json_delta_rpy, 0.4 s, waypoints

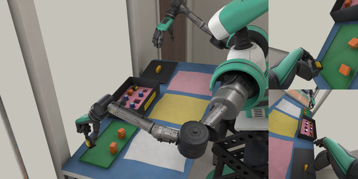R 517 -296 222, 0 0 -100, 41 91 0, 96, tips 15 -12 123, 21 106 124, 4 106 125, -13 107 122, -28 104 102. L 597 453 94, 9 19 -98, -91 42 0, 18, tips 15 -23 124, 15 -69 125, 7 -44 64, -10 -42 57, -22 -41 52. Base. Camera -8 1250 849, 38 -78 -49, -92 -39 -8

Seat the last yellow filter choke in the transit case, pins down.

{"right": {"position": {"x": 0.1, "y": -0.2, "z": -0.2}}, "left": {"position": {"x": -6.6, "y": -82.4, "z": 24.7}, "rotation": {"roll": 0.1, "pitch": 0.0, "yaw": -14.3}, "grip": 0.03, "thumb": {"thumb_x": 1.1, "thumb_y": -15.3, "thumb_z": -3.8}, "index": {"index_x": 2.0, "index_y": 16.0, "index_z": -4.1}, "middle": {"middle_x": 0.0, "middle_y": -0.5, "middle_z": -0.3}, "ring": {"ring_x": -0.6, "ring_y": -0.4, "ring_z": -0.4}, "little": {"little_x": 0.5, "little_y": 0.5, "little_z": 0.4}}, "base": {"forward": 0.2, "left": 0.2, "turn_left": 0.0}}
